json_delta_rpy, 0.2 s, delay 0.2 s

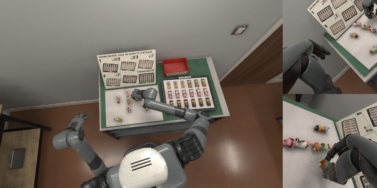R 515 -135 939, 1 1 -100, 77 63 1, 7, tips 16 30 123, 25 63 125, 6 43 72, -13 40 64. L 420 249 1111, 0 -1 -100, -89 45 0, 96, tips 17 13 122, 29 -106 123, 6 -107 125, -18 -107 121. Base. Camera 129 -19 2093, 33 -13 -93, -39 -92 -1

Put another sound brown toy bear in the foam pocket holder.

{"right": {"position": {"x": -2.8, "y": -31.0, "z": 3.3}, "rotation": {"roll": -0.5, "pitch": -0.2, "yaw": -12.5}, "grip": 0.00, "middle": {"middle_x": 0.0, "middle_y": 0.1, "middle_z": -1.9}, "ring": {"ring_x": 0.0, "ring_y": 0.0, "ring_z": -1.7}}}
